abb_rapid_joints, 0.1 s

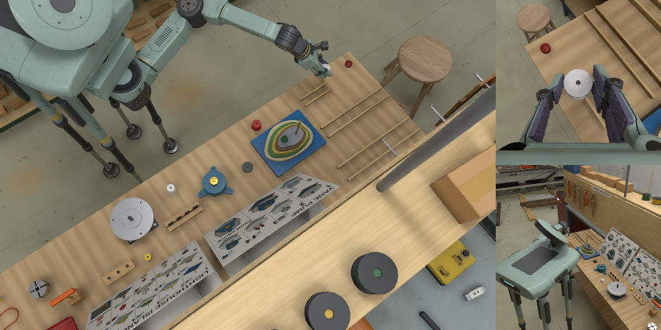R joints -80 106 83 85 99 65 -37, 819 398 135, 58 30 -76, 44 -90 -1, 41. Torso joints 606. Base. Camera 880 -466 1412, -12 29 -95, 91 41 1
MoveAbsJ [-80.0,105.6,83.4,85.2,98.9,64.5,-37.1], vmax, fine, tool0;
g_MoveTo 41.0;
Set_torso [606.2];
Set_base [0.0,0.0,0.0];

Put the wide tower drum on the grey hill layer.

MoveAbsJ [-81.4,109.7,80.5,91.4,97.0,68.7,-44.1], vmax, fine, tool0;
g_MoveTo 32.2;
Set_base [0.2,0.2,0.0];
